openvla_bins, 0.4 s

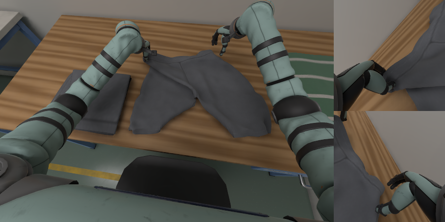R 222 -275 587, 2 42 91, -30 -86 41, 54, tips 13 6 104, 18 73 105, 3 72 106. L -89 -243 626, 3 42 91, -14 90 -42, 0, tips 13 -37 102, 15 -50 105, 3 -48 104. Base. Head 8 55. Camera 1301, -2 -42 -91

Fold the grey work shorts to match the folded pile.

118 117 149 127 122 116 172 128 128 128 128 128 128 128 128 128 128 128 128 128 128 128 0 128 128 128 128 128 128 128 128 128 128 128 128 128 128
